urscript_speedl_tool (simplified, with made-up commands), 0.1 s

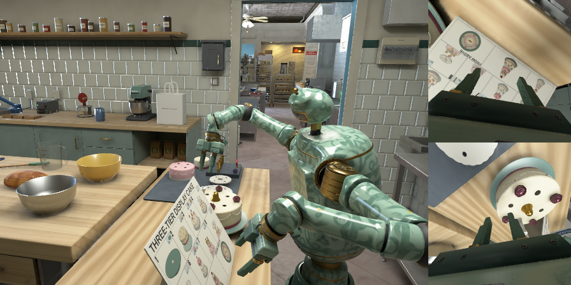R -29 436 1202, -19 92 -33, 87 1 -49, 36. L 80 503 702, -51 81 29, 2 35 -94, 80. Base. Camera 637, 0 26 97, 100 -1 0

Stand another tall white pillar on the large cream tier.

right: speedl(in_tool([0.198, -0.104, -0.052, 0.04, 0.00, 0.12]), a=5)
right: rq_move(172)
left: speedl(in_tool([0.000, 0.000, 0.000, 0.00, 0.00, 0.00]), a=5)
left: rq_move(69)
set_base([0.000, 0.000, 0.00])
